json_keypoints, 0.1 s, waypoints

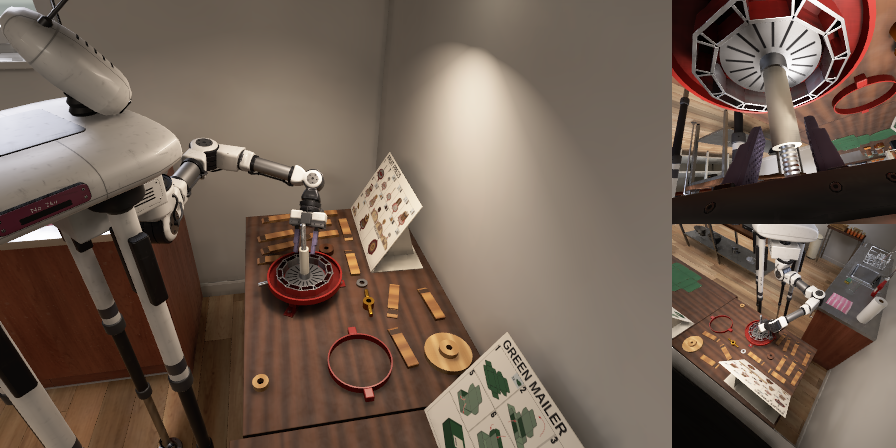R 584 -201 938, -60 -29 -75, 42 -91 1, 44. Base. Camera -186 -852 1730, 68 47 -57, 58 -82 2
{"arm": {"points": [656.3, -166.9, 1028.0, 570.9, -172.4, 938.1, 597.9, -230.3, 938.7]}, "base": [0.0, 0.0, 0.000]}

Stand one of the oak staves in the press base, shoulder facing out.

{"arm": {"points": [659.1, -165.3, 1029.9, 572.9, -171.3, 940.8, 600.3, -229.0, 941.0]}}
